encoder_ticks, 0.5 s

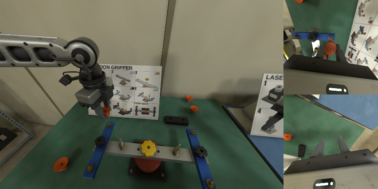R joints 98 90 -85 117 -85 101 -98, 330 -410 172, 0 0 -100, -82 -57 1, 44. L joints 118 48 -107 123 -72 85 -31, 353 167 185, 0 0 -100, 98 -19 0, 31. Torso joints 416. Base. Head 5 38. Camera 126 8 453, 79 7 -61, 9 -100 0
3158,3071,1077,3374,1085,3200,936,44,3394,2599,834,3443,1233,3009,1700,31,416,0,0,2048,2109,2475

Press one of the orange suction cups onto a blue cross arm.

3157,3072,1075,3375,1084,3197,936,44,3378,2602,806,3459,1200,2978,1708,28,418,0,0,2048,2109,2475
